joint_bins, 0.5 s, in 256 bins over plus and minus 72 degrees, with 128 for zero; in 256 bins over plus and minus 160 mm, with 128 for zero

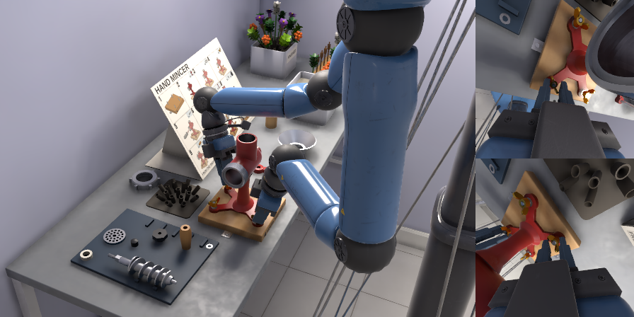R joints -7 21 60 16 -104 -52, 461 -107 54, -40 23 -89, 77 -44 -46, 20. L joints -46 -16 106 -6 -69 61, 328 -10 55, 33 -19 -93, 19 -95 26, 20. Torso joints 845. Base. Camera -40 945 901, 34 -76 -55, -91 -42 1

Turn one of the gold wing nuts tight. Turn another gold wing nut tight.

128 128 129 129 128 232 53 128 128 128 128 128 30 54 128 128 128 128
